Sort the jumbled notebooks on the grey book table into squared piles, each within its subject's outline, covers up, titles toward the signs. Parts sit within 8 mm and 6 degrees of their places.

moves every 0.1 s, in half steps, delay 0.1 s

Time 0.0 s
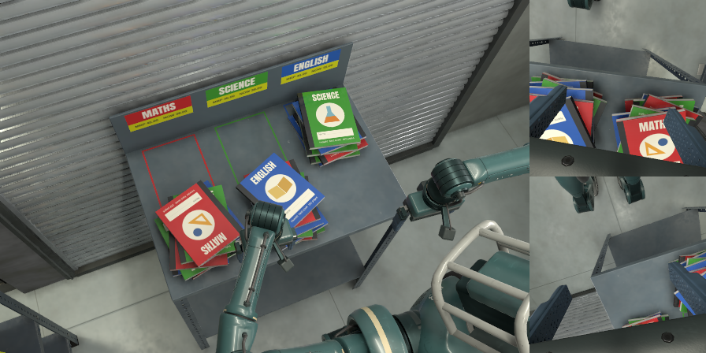C564 R594779357500600500404501472110e665736377 L505802344500600500404500471110e491754271

hold
B501501502
B503505507
B506511514
B509517521
B512522527
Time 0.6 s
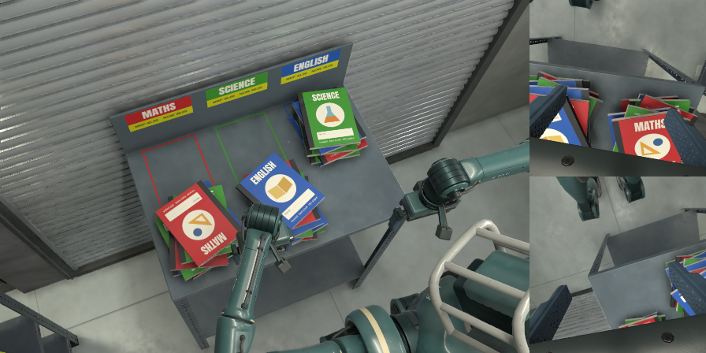C564 R590779357500600500405500470110e661736378 L502802343500600500405500469110e489754269

B514526532
B516530537
B517533540
B519536544
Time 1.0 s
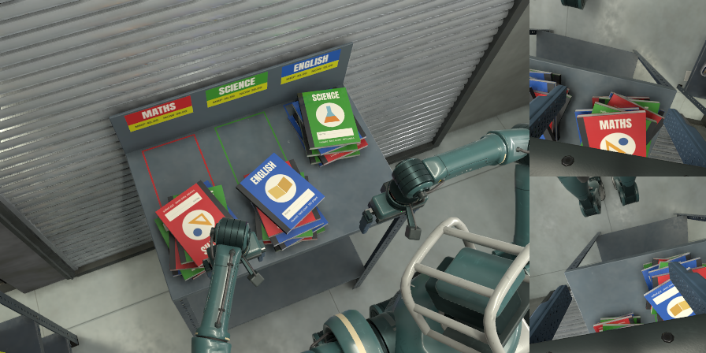C564 R572779357500600500408501461110e640736384 L485802334500600500408500461110e480754259

B519537546
B519537546
B519537546
B519536544
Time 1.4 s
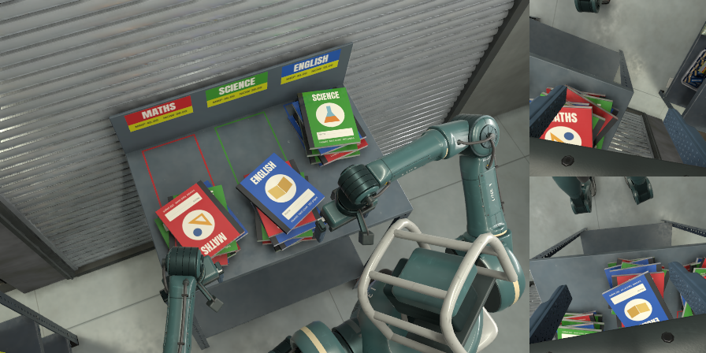C564 R545779352500600501414501449110e609736389 L463802318500600500414500448110e467754243

B518534542
B517531539
B515527535
B512523529
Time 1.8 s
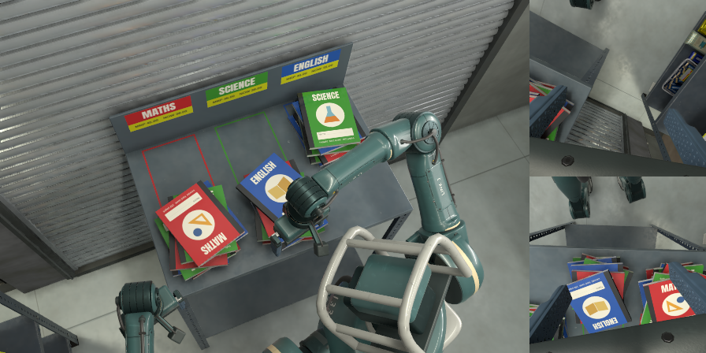C564 R521779345500600501421501438110e580736390 L444802301500600500422500438110e458754227

B510519523
B507514517
B504508510
hold
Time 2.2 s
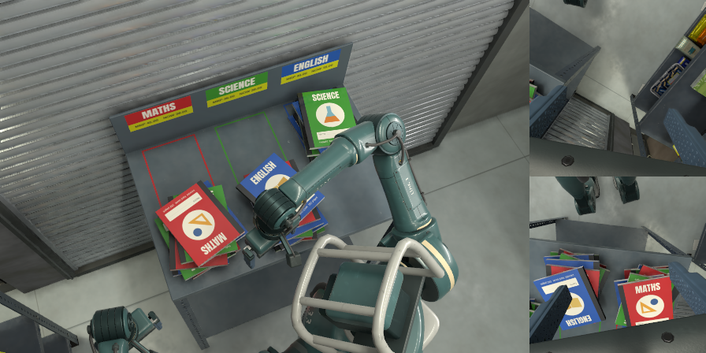C564 R508779340501600501426501433110e563736388 L434802290500600500426500432110e453754217

hold
hold
hold
hold
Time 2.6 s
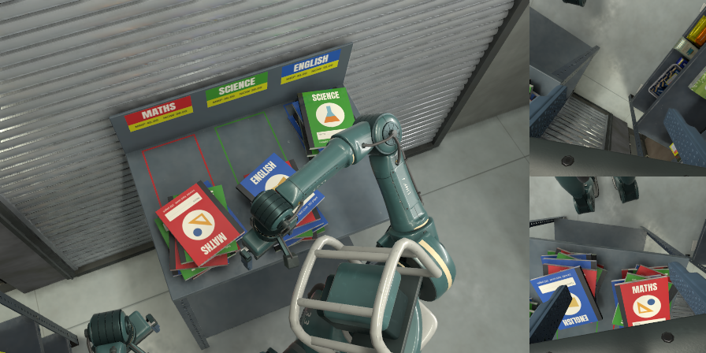C564 R507779339500600501426501432110e562736388 L434802289500600500427500432110e453754217

R500504524502500498460 L500510490502474504490
R499508546504498496460 L500518482506452508500
R499510548502498496460 L500518484510456506500
R500508540502500498460 L500514492512468502500
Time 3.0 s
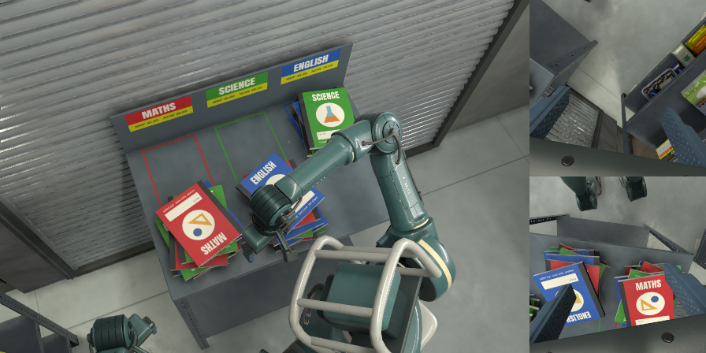C564 R507780344502600502427503432095e563737390 L434804287497600501440499420100e454758214

R500508536502500498460 L500512496512476500500
R500508536504500498460 L500512498512478498500
R500506536504500498460 L500512498512478500500e496558486
R499510550504500496460 L502512506518478500500e516520478
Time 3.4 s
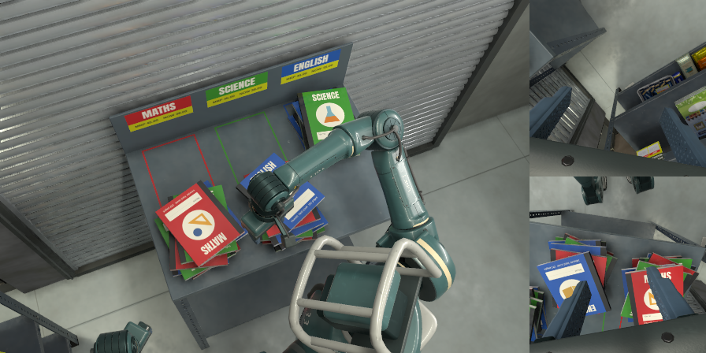C564 R507781352503600504427505432059e565740393 L434807286495599510458507410100e453770209

R499516580506500494460 L506514520528476498500e540476466
R499524608508502494460e528512520 L506516532536478496500
R499526624510502494500e532504516 L507514546540488494500
R498528634514504492500e526512518 L507512560544498493500
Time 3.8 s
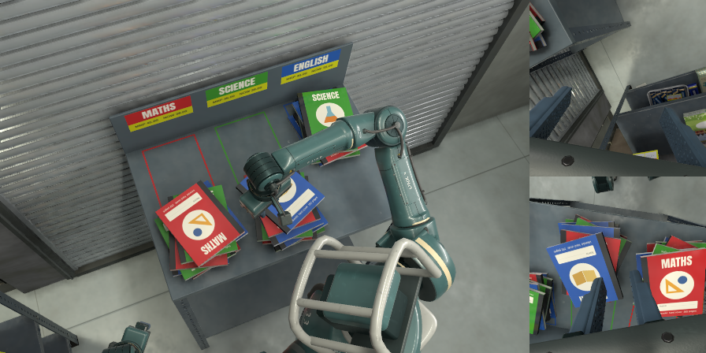C564 R507785369507599507427510432023e569743398 L434810289493596528474525407100e459769203

R500532640516506492500e520508512 L509510574542510492500
R500536644516508494500e516506508 L509506586540520494500
R502536648518510494500e508512510 L511504596538528496500
R502538646520510492500 L511502602534532498500
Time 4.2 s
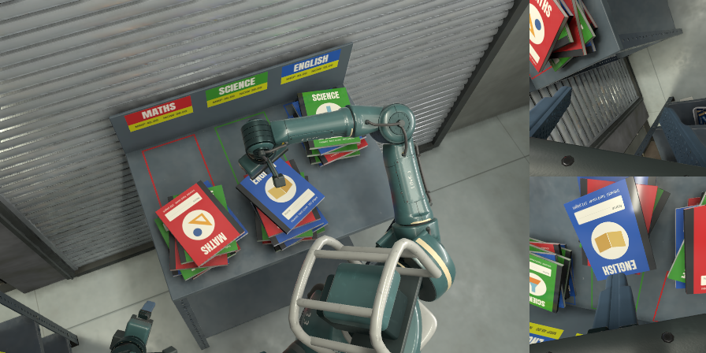C564 R507792398513598517425521437000e574745400 L436812305501583556471554421100e459773203

R504542646522510492500 L513502608530534500500
R504546644524510494500 L513500610528536504500
R506548640526510494500 L515496612524538508500
R506550638528510492500 L515494616518538512500
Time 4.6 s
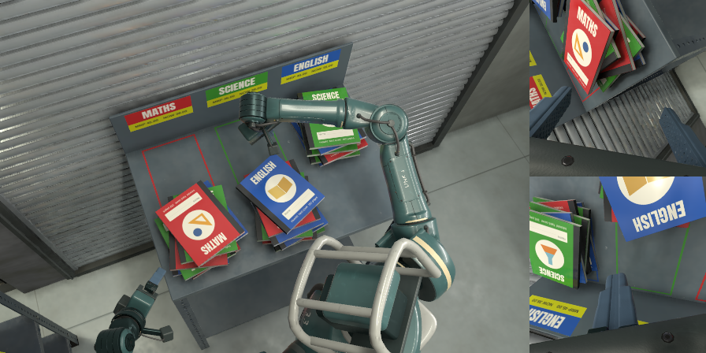C564 R509801429521593529422534447000e572751403 L439813328517568571454570445100e445791217

R507554630528508492500 L515496618510536516500e456564642
R511558622528506492500 L517496620504536518500e466536650
R513562610526504492500 L519496618496534522500
R513570598524502494500 L519498618490532526500
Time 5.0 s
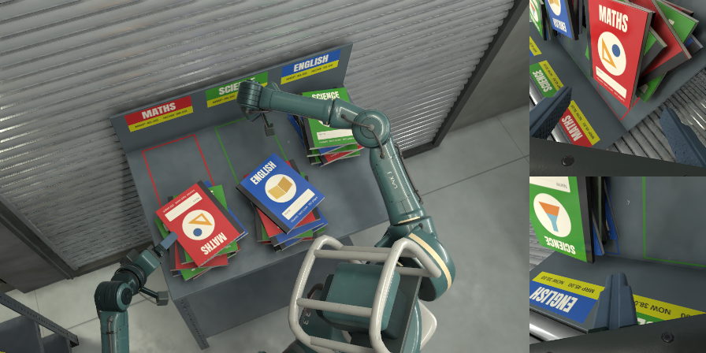C564 R511812458529584545422548460000e565760405 L442812353531564570434567467100e435806246

R513580582522500494500 L519500618484528530500
R511572560516500496500 L519502614482522532500
R504540530 L519504610480518534500
L517510602478514536500
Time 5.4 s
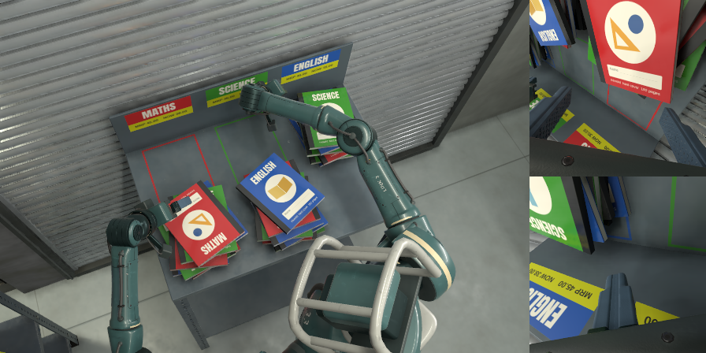C564 R515828475534576556424557469000e559772406 L447812379530578555416549477100e436801280

L517516594478510536500
L515524588480506534500
L515536580482502532500
L513548566486500530500
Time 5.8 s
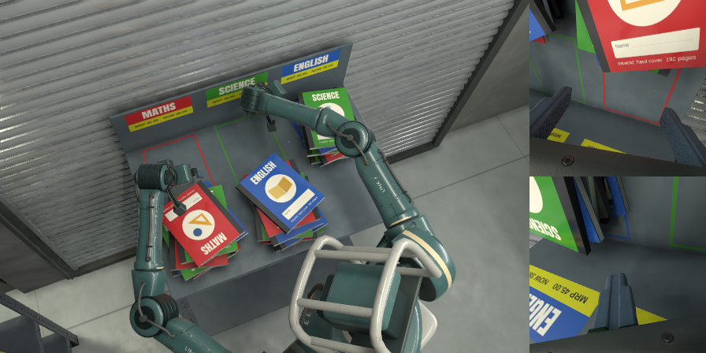C564 R515829476533575557424557469000e559773406 L450815400513591539404522480100e447789307

L509562552490498526500
R500500500 L504560538494498520500
L502536518
hold
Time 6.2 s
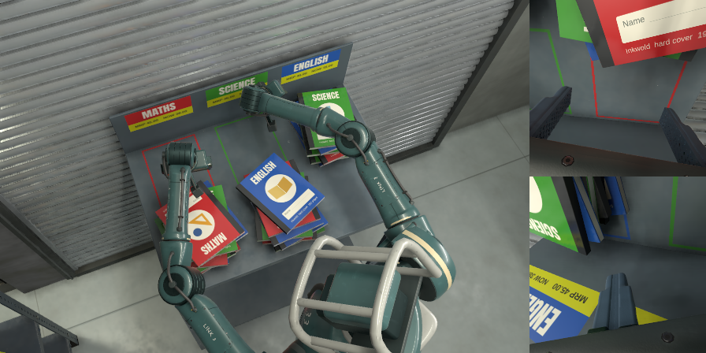C564 R515829476533575557424557469000e559773406 L453827411495595530402501479100e461788321

hold
R514548506502500498500 L498556496496498498500
R526592512e514554514 L496606494492498498500e506542500
R526600516e516560512 L496614498
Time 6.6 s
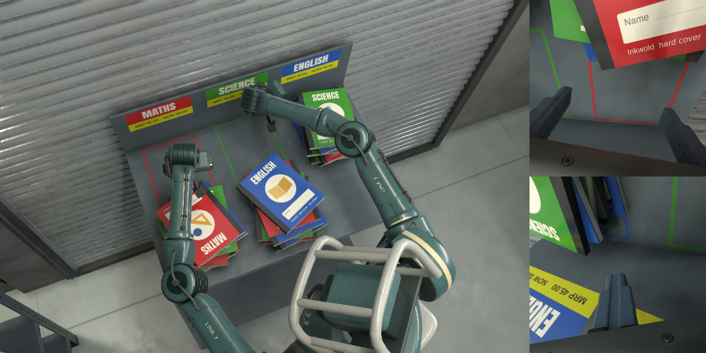C564 R516832477533575558424558470000e559774407 L453832411494595529402500479100e461790321

R518574512 L498586500498500500500
R512548506 L502554498
R508530502 L500526496
R516514498496502498500 L500510484492500498500
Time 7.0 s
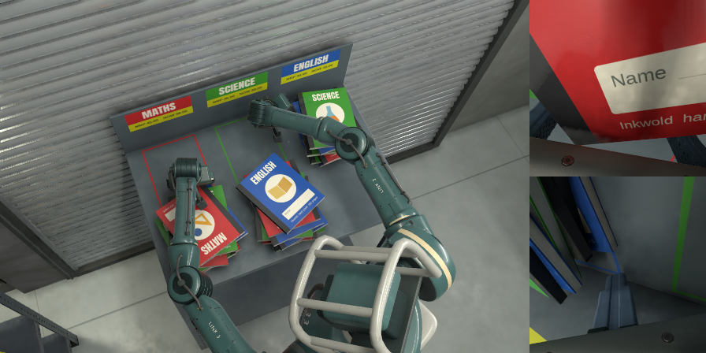C564 R520849479534574558424558470000e561785408 L453851411494596526402500478100e463798322

R528504492492506496500 L502508464484500496500
R540500486490508496500 L505508448476500496500
R550500483488508496500 L507506434472500494500
R556500483488508496500 L507504426472500494500
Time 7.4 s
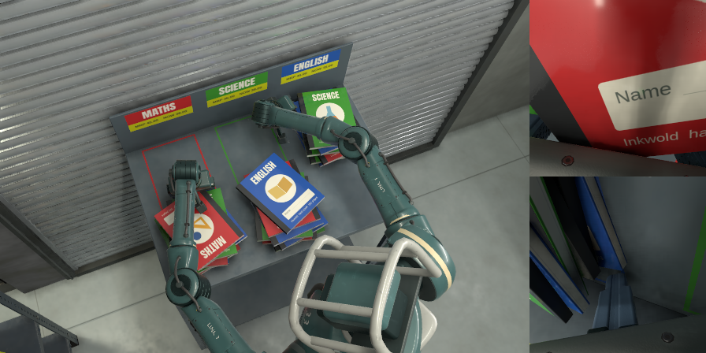C564 R526851478537576553425558470000e564784410 L453853404497599516402500478100e462799320

R556502483490508494500 L507502424476500496500
R548502485490510494500 L507502424486500498500
R536500488488510496500 L507500428
R510490496486508500500 L505500440e455508445
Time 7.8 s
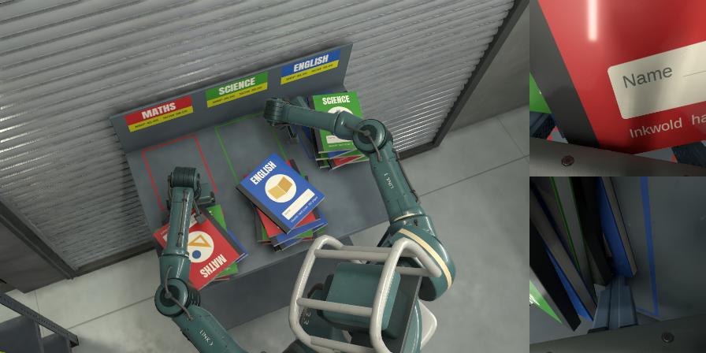C564 R537851474543578545425559470000e572782412 L455854389500600500402500478100e454801313

R490476504486508502540 L505500456498502498500
R486456506484506508540 L502498482
R496440506484506512540 L498490506500500500500
R514420514488504522540 L496462518504500502500
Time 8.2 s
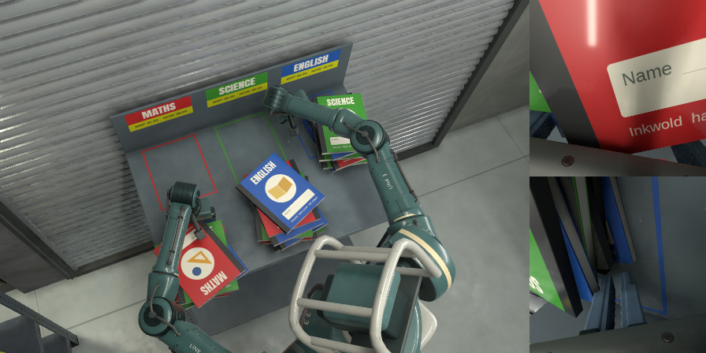C564 R537846474544584533422553468012e570781412 L456854379501600499402501478100e448802305

R524412526492498534540 L498430520508500502500
R539430544496496542540 L498398512512500502500
R551460559495498546540 L500384504516500504500
R553490561497500544540 L500424500
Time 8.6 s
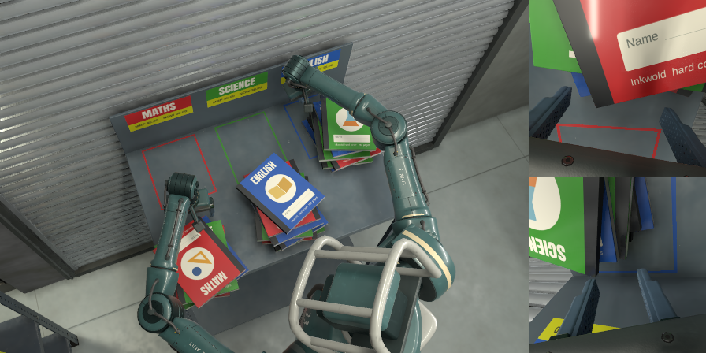C564 R542830480523594526412531464049e583774414 L455840383499600505402500478100e447796306

R547508555500500540540 L500472500
R532530536498500528533
R516546520496500516500
R504560508502500510500 L500500500
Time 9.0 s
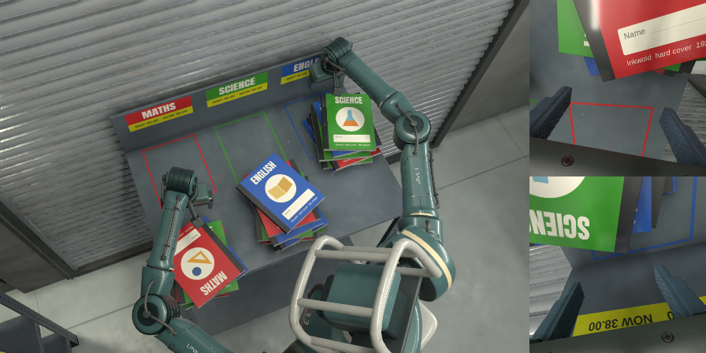C564 R552831491496597524407505464085e595777415 L455830383498600509402500478100e446792305

R502570502506500506500
R502572500
R500566500502500500500
R498548500
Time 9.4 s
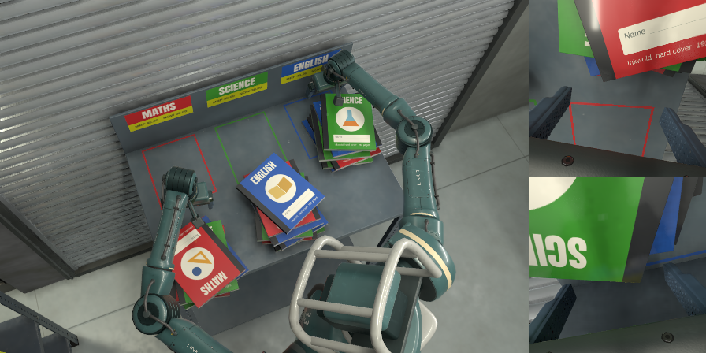C564 R552845492491596526407501464100e598784415 L455830383498600509402500478100e446792305

R500526498498500498500
R504512484490500496500
R508504468480500492500
R515502454474500490500
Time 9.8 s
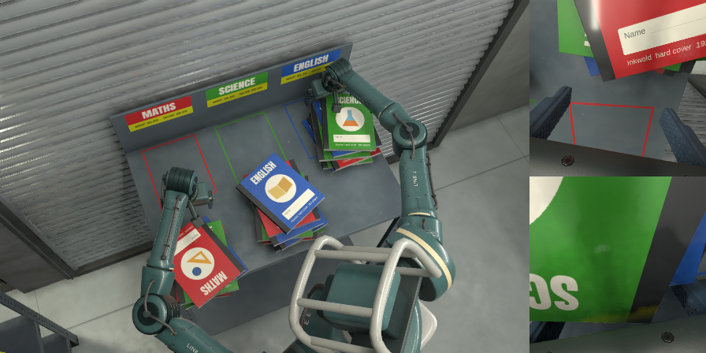C564 R553852491492597523407501464100e596787415 L455830383498600509402500478100e446792305

R519502444474500490500
R525502432476500492500
R525502426482500494500e552482497 Le500500500
R525500420490500496500
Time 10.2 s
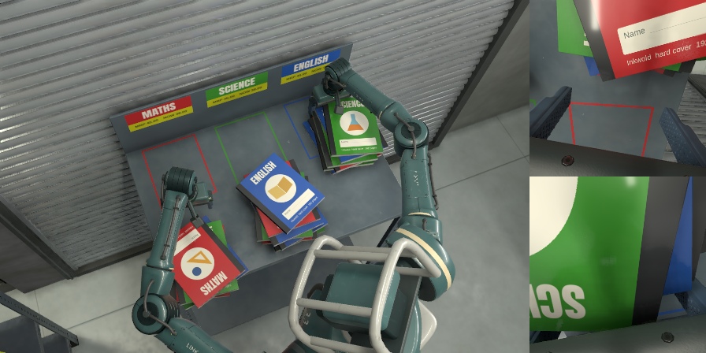C564 R556853479499600505407501464100e599786415 L455830383498600509402500478100e446792305

R527500416496500498500
R531500412
R529500410
R527500410
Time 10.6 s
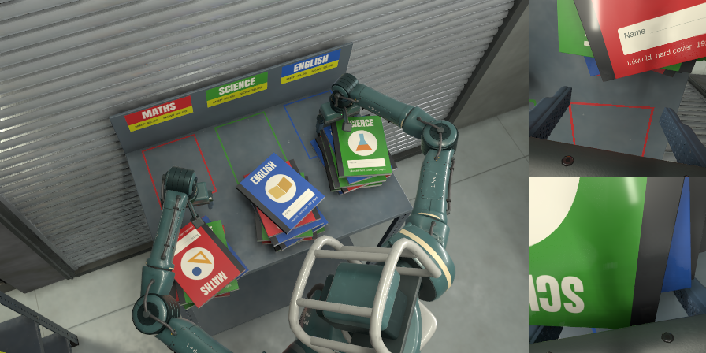C564 R562853462501600501407501464100e616783412 L455830383498600509402500478100e446792305

R527500412
R525500416
R523500422
R521500430
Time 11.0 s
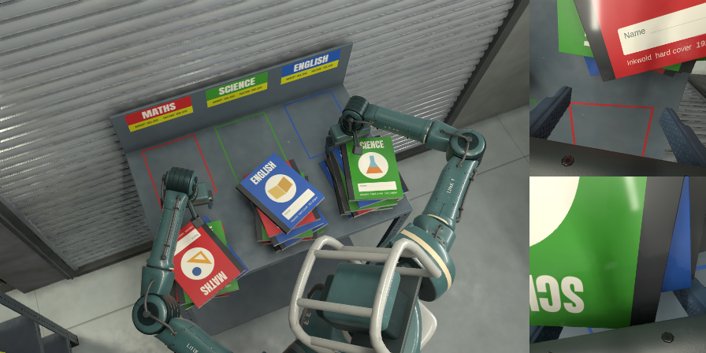C564 R568853443501600501407501464100e631784406 L455830383498600509402500478100e446792305

R521500438
R517500448
R512500460
R502498486498500500500
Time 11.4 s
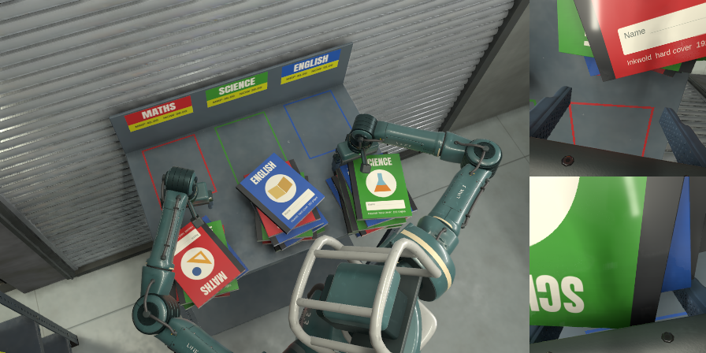C564 R572853430501600501407501464100e640785400 L455830383498600509402500478100e446792305

R496492506
R494470518502500502500
R494440518508500502500
R496400510512500504500
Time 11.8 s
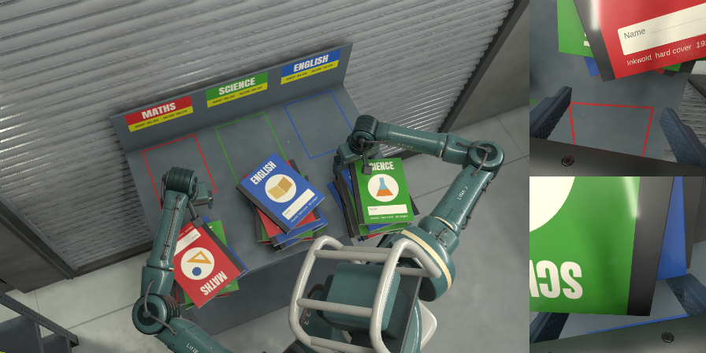C564 R572850429500600501407501464100e640785400 L455830383498600509402500478100e446792305

R498378502514500506500
R500414500510500504500
hold
hold
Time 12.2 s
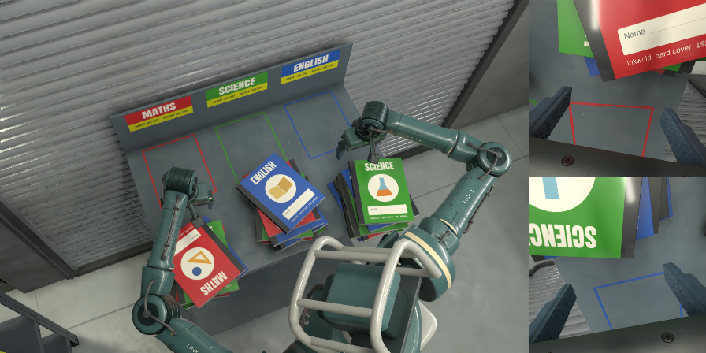C564 R571829431497599510407501464100e642783398 L455830383498600509402500478100e446792305

R500502500
R496498500 L500498498502500496466
R472492502500496496500e472480518 L500486494508500478500
R442484503498494492500e446466537 L500476488515500454500
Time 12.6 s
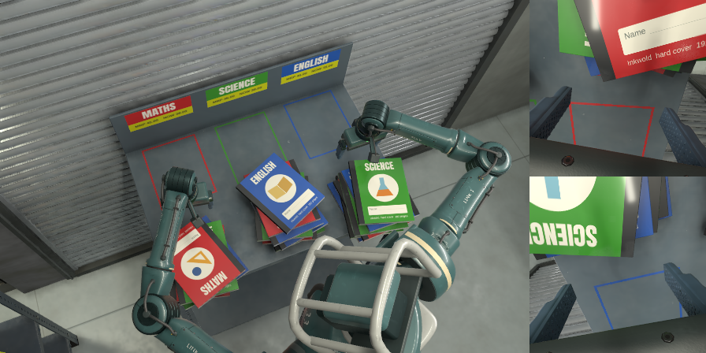C564 R571829431497599510407501464100e642783398 L455829383499600510402501478099e446792305

R414476503498492490500e413462551 L500468482523502434500
R398476503496492490500e395462551 L500466476535508424500
R384476503496496492500 L498464470551516427500
R376476503496498494500 L494466462563520435500
